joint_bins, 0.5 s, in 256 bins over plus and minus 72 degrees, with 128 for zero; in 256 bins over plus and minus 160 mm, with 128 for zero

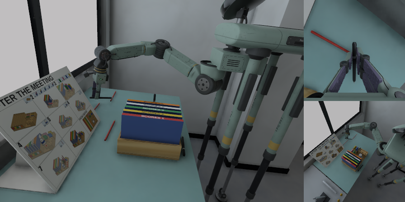R joints 43 110 -99 85 -76 76 8, 836 -1 843, 16 -1 -99, 54 -84 10, 10. Torso joints 581. Base. Camera 491 919 1269, 2 -91 -41, -99 -7 10

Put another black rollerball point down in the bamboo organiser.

150 125 140 155 124 118 81 14 128 128 128 128
